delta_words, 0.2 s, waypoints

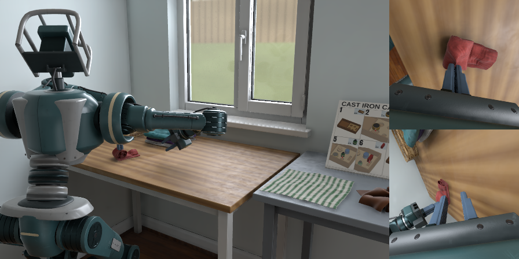R -133 455 1538, -67 58 47, 48 82 -33, 28. L -351 468 1562, 2 100 0, 81 -2 58, 3. Base. Camera 1291, 0 24 97, 100 1 0

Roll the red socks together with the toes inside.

R right 0 L left 8 near 3 ccw 2 open 3 B505501490
